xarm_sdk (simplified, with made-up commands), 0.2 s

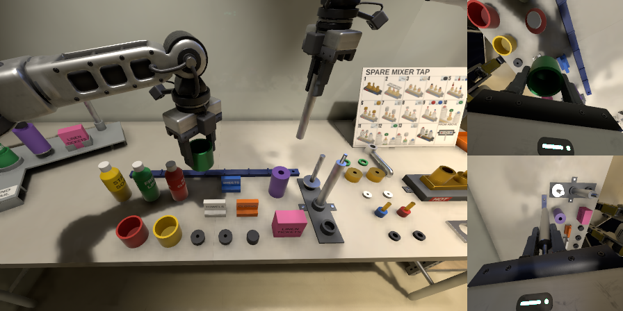R 561 -194 307, -1 0 -100, -97 -26 0, 21. L 453 77 196, 0 0 -100, 77 -64 0, 59. Base. Head 0 42. Camera 124 0 484, 74 0 -67, 0 -100 0
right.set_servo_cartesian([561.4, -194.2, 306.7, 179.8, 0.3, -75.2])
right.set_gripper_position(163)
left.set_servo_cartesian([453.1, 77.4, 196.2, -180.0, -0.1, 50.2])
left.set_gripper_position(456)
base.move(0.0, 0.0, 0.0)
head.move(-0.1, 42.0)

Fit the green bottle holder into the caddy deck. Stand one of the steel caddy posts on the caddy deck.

right.set_servo_cartesian([561.2, -194.1, 307.3, 179.8, 0.3, -75.2])
right.set_gripper_position(3)
left.set_servo_cartesian([452.8, 77.4, 196.4, -180.0, -0.1, 50.2])
left.set_gripper_position(379)
base.move(0.0, 0.0, 0.3)
